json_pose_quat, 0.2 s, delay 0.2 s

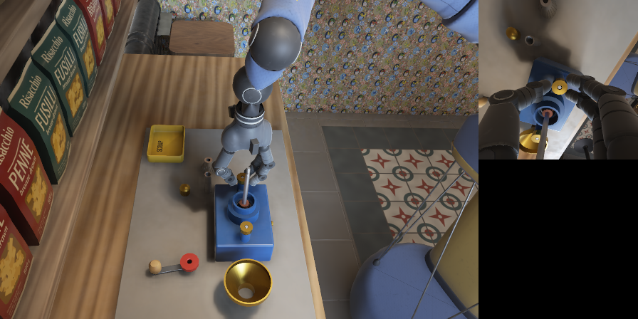R 774 -222 133, 1 0 -100, -100 0 -1, 25, tips 0 -24 176, 15 23 177, -15 24 178. Camera 1049 344 843, -29 -63 -72, -93 36 7
{"arm": {"position": [0.774, -0.222, 0.133], "rotation": [0.002, -0.706, 0.709, -0.001], "gripper": 0.025, "thumb": [0.000, -0.024, 0.176], "index": [0.015, 0.023, 0.177], "middle": [-0.015, 0.024, 0.178]}}

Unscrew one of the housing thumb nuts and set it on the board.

{"arm": {"position": [0.773, -0.225, 0.132], "rotation": [0.002, -0.370, 0.929, -0.001], "gripper": 0.021, "thumb": [0.000, -0.021, 0.176], "index": [0.015, 0.019, 0.177], "middle": [-0.015, 0.019, 0.178]}}
